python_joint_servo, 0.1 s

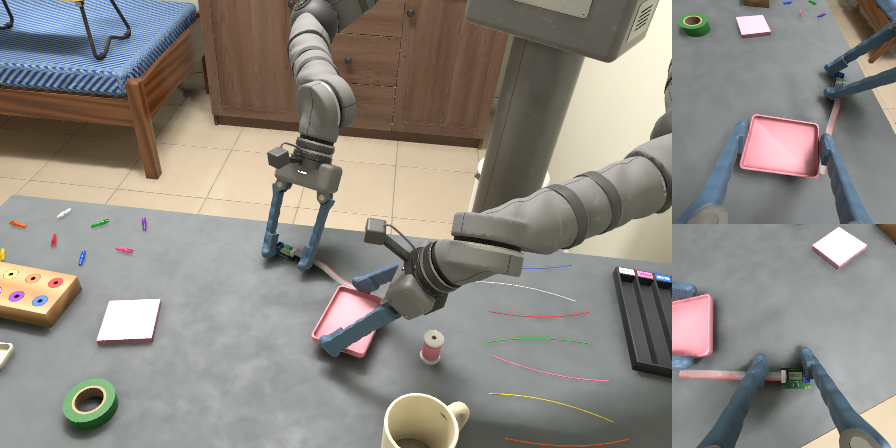R joints 55 24 -69 82 60 -76 60, 684 -82 22, 51 15 -85, 29 -96 0, 51. L joints 63 21 -67 50 114 -66 141, 721 84 36, 22 -60 -77, -94 -34 0, 109. Camera 1134 410 629, -59 -51 -63, -67 74 3
right.servo_j([0.964, 0.424, -1.203, 1.432, 1.043, -1.323, 1.054])
right.gripper.move(0.051)
left.servo_j([1.094, 0.374, -1.174, 0.870, 1.994, -1.160, 2.459])
left.gripper.move(0.109)

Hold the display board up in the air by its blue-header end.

right.servo_j([0.964, 0.426, -1.203, 1.437, 1.050, -1.333, 1.060])
left.servo_j([1.095, 0.375, -1.175, 0.870, 1.994, -1.160, 2.460])
left.gripper.move(0.099)
